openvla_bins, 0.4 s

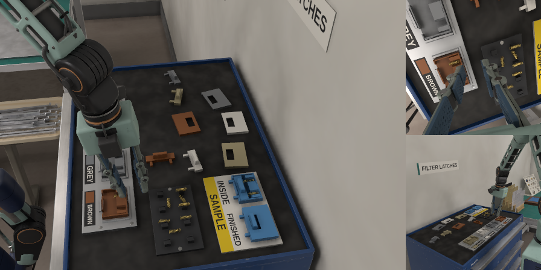R -141 97 867, 14 72 68, 97 -22 3, 32. Camera 716, 2 -74 -67

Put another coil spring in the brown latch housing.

186 135 123 123 113 145 59
